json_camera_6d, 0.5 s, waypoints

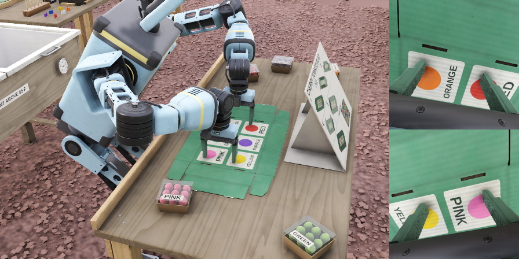R 82 89 1391, 3 84 54, -94 -15 30, 89. L 162 -39 1591, 3 84 54, 94 16 -30, 90. Base. Camera 1636, -4 -85 -53
{"right": {"position": [0.082, 0.089, 1.391], "rotation": [-0.330, 0.515, -0.791, -0.943, -0.151, 0.296], "gripper": 0.089}, "left": {"position": [0.162, -0.039, 1.591], "rotation": [0.333, -0.514, 0.791, 0.943, 0.156, -0.295], "gripper": 0.090}, "base": [0.000, 0.000, 0.000]}

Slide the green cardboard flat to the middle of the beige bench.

{"right": {"position": [0.091, 0.068, 1.444], "rotation": [-0.332, 0.513, -0.792, -0.942, -0.146, 0.301], "gripper": 0.089}, "left": {"position": [0.170, -0.060, 1.645], "rotation": [0.332, -0.511, 0.793, 0.943, 0.154, -0.296], "gripper": 0.090}, "base": [0.000, 0.000, 0.000]}
